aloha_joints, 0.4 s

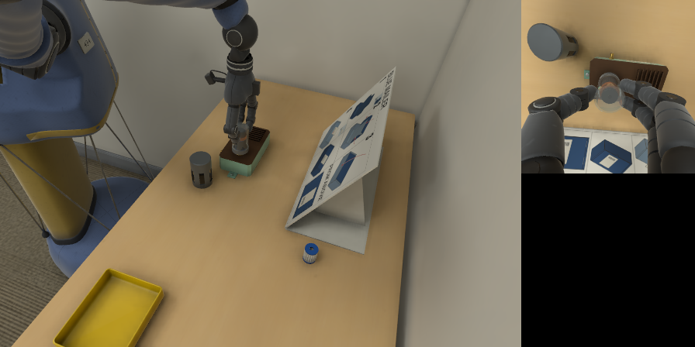R joints -32 129 37 128 -68 24 90, 582 -363 117, 0 0 -100, 41 91 0, 35, tips 0 -28 176, 15 27 177, -15 30 178. Torso joints 499. Base. Camera 524 -1115 686, 12 71 -69, 99 -12 5
[-0.552, 2.251, 0.641, 2.235, -1.183, 0.417, 1.567, 0.23, 0.000, -0.028, 0.176, 0.015, 0.027, 0.177, -0.015, 0.030, 0.178, 0.499, 0.000, 0.000, 0.000]

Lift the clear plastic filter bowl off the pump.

[-0.532, 2.276, 0.607, 2.232, -1.151, 0.420, 0.795, 0.13, 0.000, -0.004, 0.167, 0.015, 0.010, 0.171, -0.015, 0.009, 0.172, 0.499, 0.000, 0.000, 0.000]
